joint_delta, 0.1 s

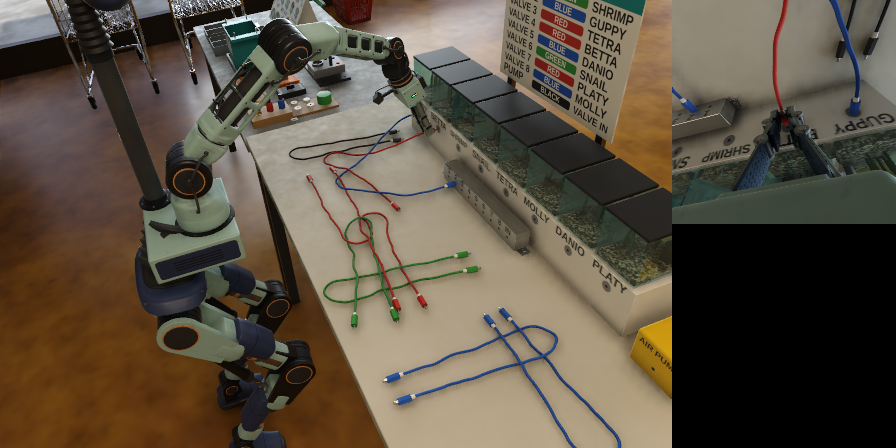R joints 7 44 32 79 -40 44 37, 706 129 100, 39 0 -92, -2 100 0, 13. Torso joints 271. Base. Camera 72 -1158 929, 19 75 -63, 94 -33 -10

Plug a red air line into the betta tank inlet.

R498508500486501506495487 B500500500
